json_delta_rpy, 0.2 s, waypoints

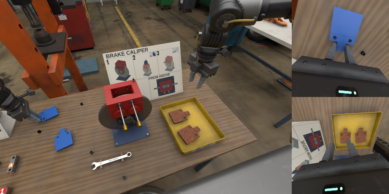R 481 -360 213, 0 0 -100, -98 -20 0, 40. L 650 414 19, 6 -17 -98, -95 -32 0, 27. Base. Camera 125 -23 616, 63 -19 -75, -29 -96 0

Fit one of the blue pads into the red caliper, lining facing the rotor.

{"right": {"position": {"x": -0.3, "y": 0.2, "z": 0.3}}, "left": {"position": {"x": -0.4, "y": 0.0, "z": -0.5}, "rotation": {"roll": 0.0, "pitch": -0.1, "yaw": 0.0}, "grip": 0.23}}
